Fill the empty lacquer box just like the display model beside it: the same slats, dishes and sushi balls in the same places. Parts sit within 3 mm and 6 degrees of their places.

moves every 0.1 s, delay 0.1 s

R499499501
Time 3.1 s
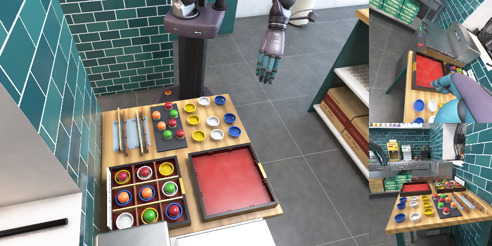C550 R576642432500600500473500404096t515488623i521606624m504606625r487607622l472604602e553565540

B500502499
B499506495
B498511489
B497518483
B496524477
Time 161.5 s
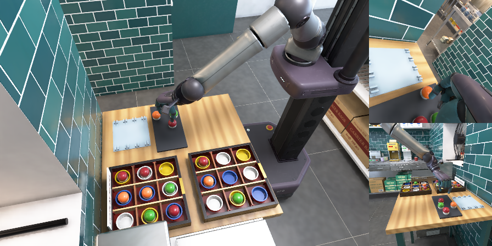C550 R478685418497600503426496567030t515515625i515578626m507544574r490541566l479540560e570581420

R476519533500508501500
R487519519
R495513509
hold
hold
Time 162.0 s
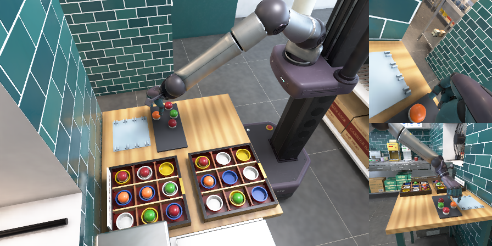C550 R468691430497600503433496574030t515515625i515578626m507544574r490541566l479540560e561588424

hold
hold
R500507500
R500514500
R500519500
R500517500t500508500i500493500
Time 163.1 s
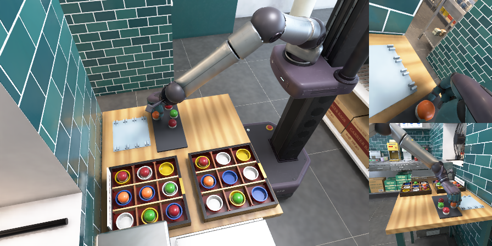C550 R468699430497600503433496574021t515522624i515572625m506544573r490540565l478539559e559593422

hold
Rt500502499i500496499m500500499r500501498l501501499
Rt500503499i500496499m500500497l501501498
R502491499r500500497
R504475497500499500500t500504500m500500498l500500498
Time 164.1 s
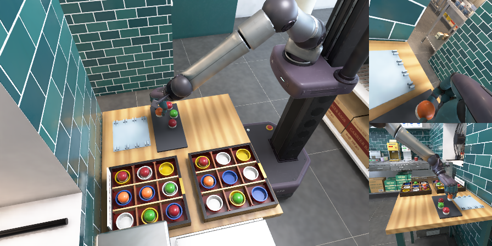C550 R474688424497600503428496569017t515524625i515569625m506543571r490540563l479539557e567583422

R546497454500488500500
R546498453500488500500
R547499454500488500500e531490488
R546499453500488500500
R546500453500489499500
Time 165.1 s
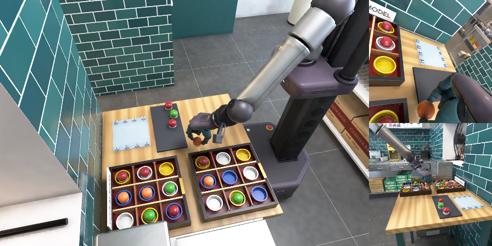C550 R512686384496600502409496541016t515525625i515568625m506543571r490540563l479539557e594575411

R546499454500488500500
R545500454500488500500
R544502456499489500500
R538507462499491500500
R529514472500494500500
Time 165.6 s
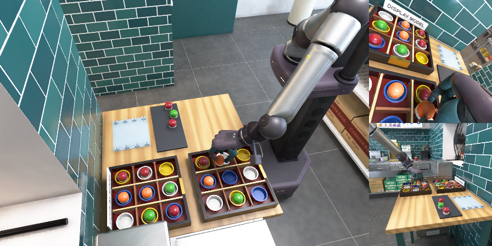C550 R531686364496600501403496524016t515525625i515568625m506543571r490540563l479539557e605575407

R518515483500496500500
R509510492
hold
hold
hold
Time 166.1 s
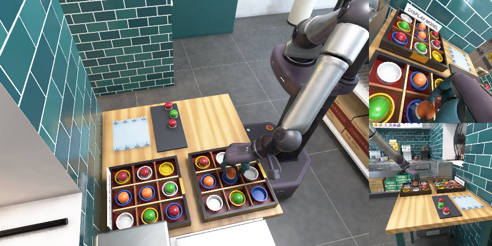C550 R539691356496600501402496518016t515525625i515568625m506543571r490540563l479539557e609579403

hold
R500507500
R499515499
R499518499
R500514500t499502500i500498500
Rt500501500i500499500
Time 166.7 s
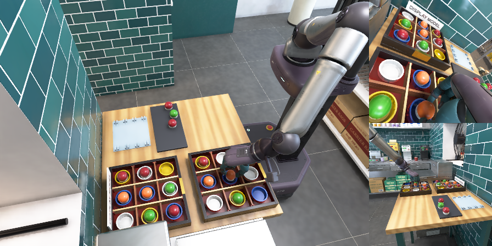C550 R539695356496600501402496518016t515525625i515568625m506543571r490540563l479539557e609581402

R501500501t500499500i500501500
Rt500497500i500503500
Rt500496500i500504500
hold
Rm500500502r500500502l500500501
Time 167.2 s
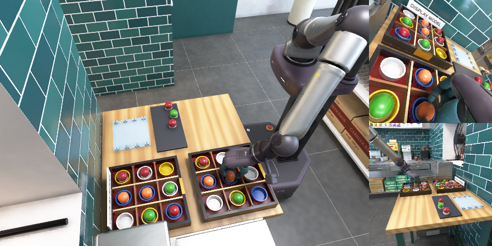C550 R539696355496600500402496518020t515522625i515571626m506543571r490540563l479539557e609582401

Rl500500502
Rm500500502
R499491503500501500500m500500502r500500502
R497476506500502500500l500500501
R489466515500505500500t500495500i500505500
R477467529500509500500e487478519
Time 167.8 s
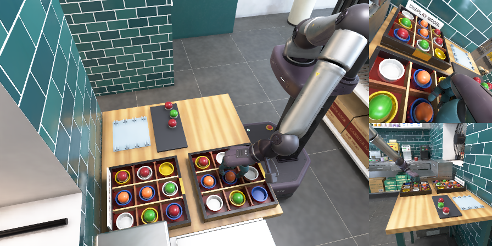C550 R538694356496600501402496519023t515520625i515573626m506543574r490540566l479539559e609581402

R466478543500513500500
R460489550500515500500
R458495553500515500500
R458498553500515500500
R458499553500515500500
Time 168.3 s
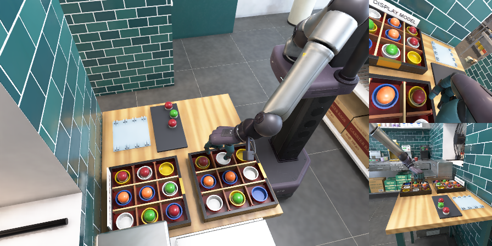C550 R525685372496600501407496536030t515516625i515578626m506543574r490540566l478539559e602574408

R458499553500515500500
R458499554501515500500
R458499554500515500500
R458499553500515500500
R458499553500515501500
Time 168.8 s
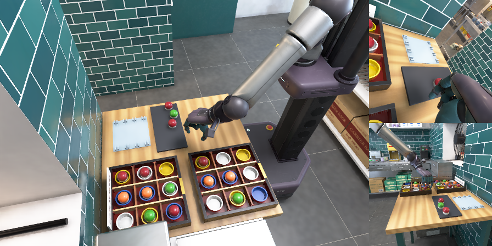C550 R507685394497600502417496555030t515516625i515578626m506543574r490540566l478539559e591575412

R459501552500515501500
R461505551500515500500
R467511543500512500500
R476519532500509500500e472518505
R486519519
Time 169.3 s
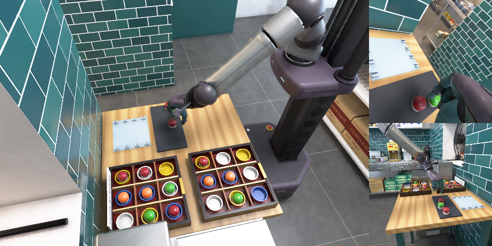C550 R489686415497600503430496572030t515516625i515578626m506543574r490540566l478539559e578579416

R494513509
hold
hold
hold
R501507500
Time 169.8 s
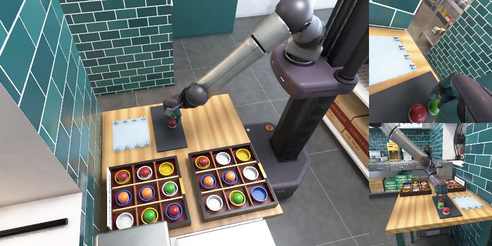C550 R486692419497600503433496574030t515516625i515578626m506543574r490540566l478539559e573583417

R501514500
R501519499
R500517500t500507500i500494500
R500512500i500488500
Rt500507500
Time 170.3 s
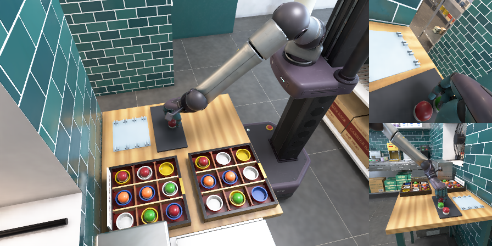C550 R486697419497600503433496574025t515519625i515575626m506543574r490540566l478539559e571587415

R501502501t500505500
R501500501t500502500i500498500
Rt500503499i500495499m500500499r500500499
Rm500500498r500500498l501500498
Rt500504499i500494499m500500497r500500497
hold
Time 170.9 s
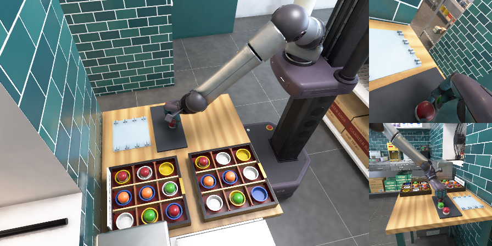C550 R486699419497600503433496574017t515523624i515567626m506543573r490540565l479539559e571588414

R502491500
R504477499
R511465492500498500500
R523463481500496500500
R535471470500494500500
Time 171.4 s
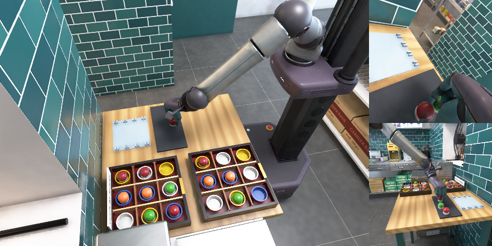C550 R487693418497600503433496574017t515523624i515566626m506543571r491540563l479539557e573584415

R543483463500493500500
R546492460500493500500
R547497459500493500500
R548498459500493500500
R548499459500493500500
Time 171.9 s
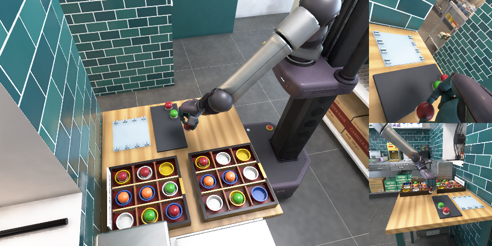C550 R503686403497600503426496567016t515523624i515566626m506543571r491540563l479539557e588576412

R548499459500493500500e528496492
R548500459500493500500
R547500459500493500500
R546502461500493500500
R539507466500494499500
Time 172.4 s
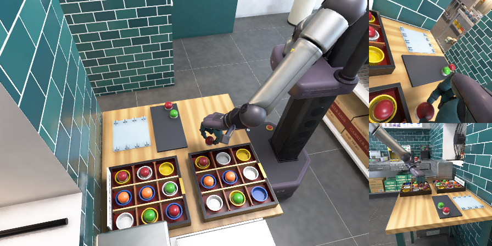C550 R523686386496600502420495559016t515523624i515566626m506543571r491540563l479539557e600574409

R530513475
R518514485
R509510494500499500500
hold
hold
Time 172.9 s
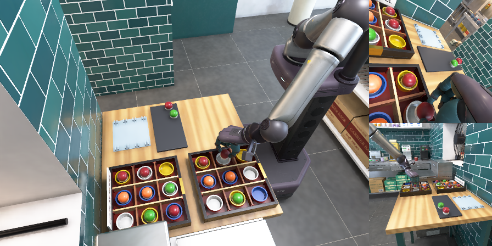C550 R535690375497600503417496555016t515523624i515565626m506543571r491540563l479539557e606577405

hold
hold
R499508501
R498515501
R498518501
R499513501t500503500i500498500m500500499l500500499
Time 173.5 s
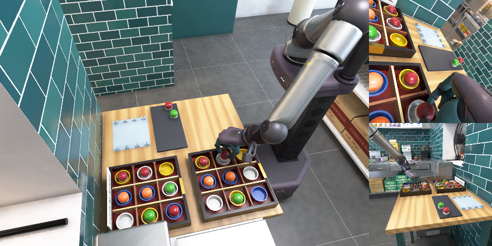C550 R535693375497600503416496555016t515523624i515565626m506543571r491540563l479539557e606579404

R500506501t500501500i500499500m500500499l500500499
R500501501t500499500i500501500m500500501l500500501
Rt500496500i500503500m500500501l500500501
Rt500494500i500505500
Rt500494500i500507500m500500501r500500501l500500501
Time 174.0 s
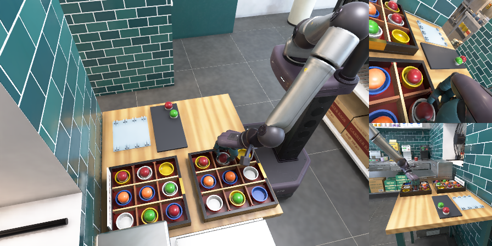C550 R534696375497600503416496555018t514522624i515567626m507543571r491540563l479539557e605581402

R501498501t500498500m500500502r500500502
Rt500502500l500500502
Rm500500502r500500502
hold
Rt500502500i500498500
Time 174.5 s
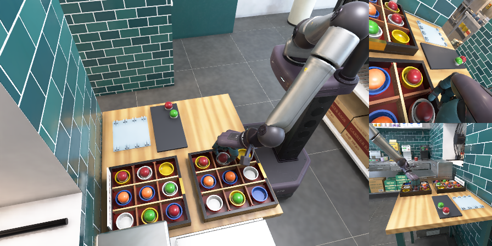C550 R534696375497600503416496555023t515520625i515574626m507543574r491540566l479539560e605581402

R500500498498500498500
R500499496497500496500t500505500i500493500
R500499496t500505500i500492500
Rt500505500i500493499
Rt500501500
Rt501503499i501495499m500500499r499500499l500500499
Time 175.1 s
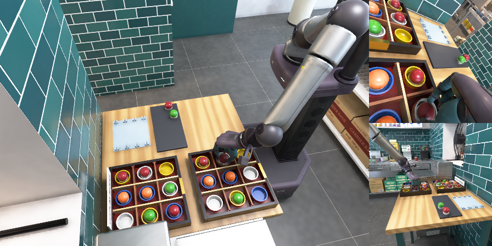C550 R534696374500600500416500555016t515524625i515567626m507543574r491540566l479539560e603580403

Rm500500498r499500498l500500498
Rr500500497
R501499503i500497499m500500498r500501498l501500498
R502499505
R503499505
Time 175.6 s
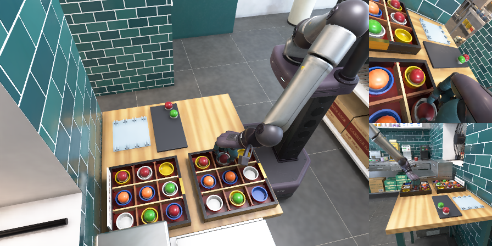C550 R534696374500600500416500555016t515524624i515566626m507543572r490541563l479539557e603580403

R503499505t500502500i500498500
Rt500501500i500499500
Rt500499500i500501500
Rt500497500i500503500
R500499501t500496500i500504500
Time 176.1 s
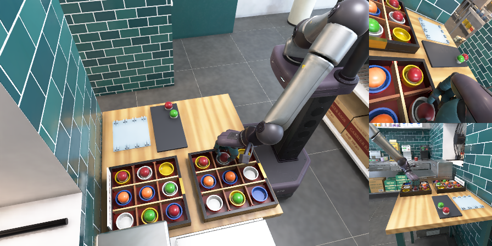C550 R535696375500600500416500555017t515523624i515567626m507543571r490541563l479539557e604579404

Ri500503500
Rt500501500i500503500m500500502r500500501l500500501
Rr500500502l500500502
R501499501m500500502
R500499500t499500500r500500502
R498499497t500499500
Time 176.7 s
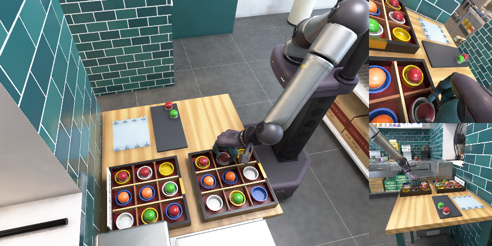C550 R535696375500600500416500555021t515522624i515572626m507543573r490541565l479539559e604579404

R498499496t500505500i500494500m499501501l500500501
hold
Rt500505500i500494500
Ri500498500
Rt500503499i500496499m500500499r500500499l500500499
Rm500500498r500500498l500500498
